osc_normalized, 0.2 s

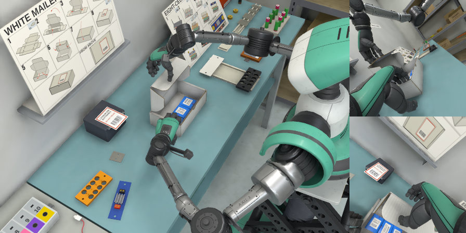R 596 17 1062, -7 0 -100, 100 -1 -7, 53, tips 15 13 125, 21 81 126, 4 81 125, -12 81 121, -28 83 109. L 480 118 915, 13 -50 -86, -23 83 -51, 59, tips 15 -10 124, 21 -84 125, 4 -84 126, -13 -85 122, -27 -84 111. Base. Camera 10 925 2062, 33 -57 -75, -87 -50 -1

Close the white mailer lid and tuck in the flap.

[-0.022, 0.002, -0.065, 0.000, 0.000, 0.000, -0.11, 0.000, -0.001, -0.006, 0.000, 0.000, 0.000, 0.000, 0.000, 0.000, 0.000, 0.000, 0.000, 0.000, 0.000, 0.000, 0.000, 0.000, 0.000, 0.000, 0.000, 0.000, -0.16, 0.000, 0.000, 0.000, 0.000, 0.000, 0.000, 0.000, 0.000, 0.000, 0.000, 0.000, 0.000, 0.000, 0.000, 0.000, 0.000, 0.000, 0.000]
